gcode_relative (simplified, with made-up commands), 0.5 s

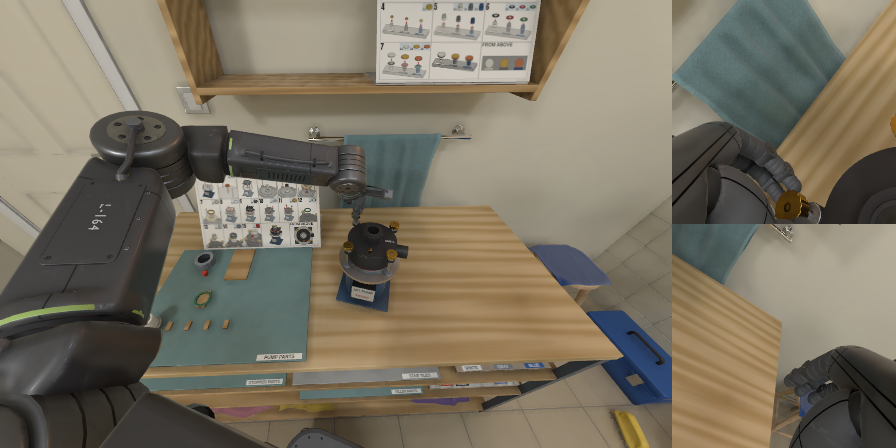R 419 -385 383, 0 0 -100, 100 0 0, 81, tips 13 -10 103, 18 89 104, 3 90 105, -11 90 102, -24 88 86. L 584 113 241, 0 0 -100, -100 -8 0, 17, tips 13 -24 104, 20 -53 105, 5 -55 105, -9 -36 47, -18 -35 43. Base. Head 18 42. Camera 133 25 617, 71 23 -67, 31 -95 0

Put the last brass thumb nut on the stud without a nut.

T2 G91 G1 X-0.1 Y-0.5 Z-4.0 A0.0 B0.0 C0.0 S2.1
